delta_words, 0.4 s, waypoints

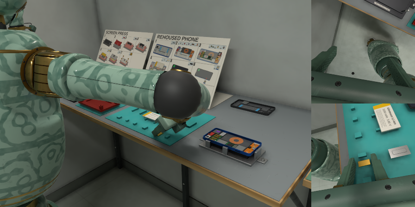R -16 444 834, -49 70 51, 72 0 69, 34. L -599 251 1197, 0 100 0, 82 0 -57, 110. Base. Camera 463, -3 38 92, 100 7 0

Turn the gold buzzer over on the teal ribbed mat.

R down 2 away 1 tipaway 0 L right 0
